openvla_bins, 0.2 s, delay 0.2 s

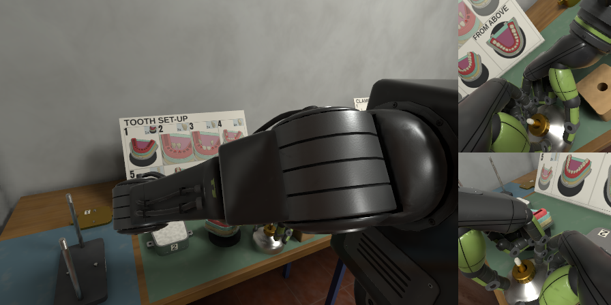R 109 215 646, -40 83 -38, -88 -23 43, 46, tips 16 5 125, 16 87 125, 7 44 65, -10 43 58, -22 41 52. L 107 197 628, -3 91 41, 38 39 -84, 26, tips 15 -19 124, 15 -75 126, 6 -43 74, -10 -40 66, -21 -39 59. Base. Camera 482, 4 -91 -41

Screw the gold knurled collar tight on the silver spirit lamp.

128 128 128 128 128 128 80 128 128 128 128 128 128 128 128 128 128 128 128 128 128 128 128 128 128 128 128 128 41 127 126 128 127 130 128 128 128 128 128 128 128 128 128 128 128 128 128
